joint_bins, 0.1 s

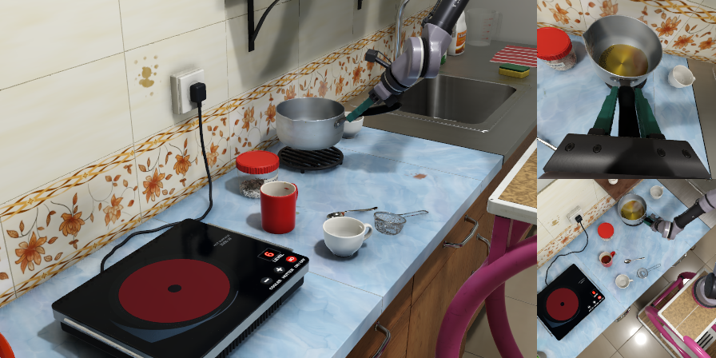R joints 51 52 52 136 46 -56 131, 767 -169 167, 70 -10 -71, -1 -99 13, 30. Camera 66 1282 746, 50 -75 -43, -84 -55 -1

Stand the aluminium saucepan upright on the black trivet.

129 134 125 126 123 127 128 0
